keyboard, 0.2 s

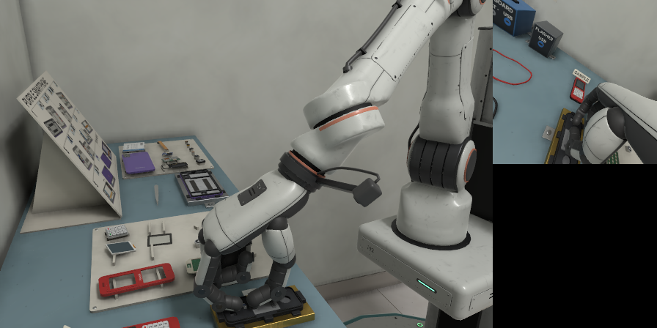R -7 382 477, 0 100 0, -98 0 -18, 0, tips 24 53 155, 26 80 157, 9 62 98, -15 60 86, -31 58 78. Base. Camera 394, 0 34 94, 100 1 0

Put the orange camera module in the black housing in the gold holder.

> r4 middle 0 0 1 ring 0 -1 1 little 0 -1 0
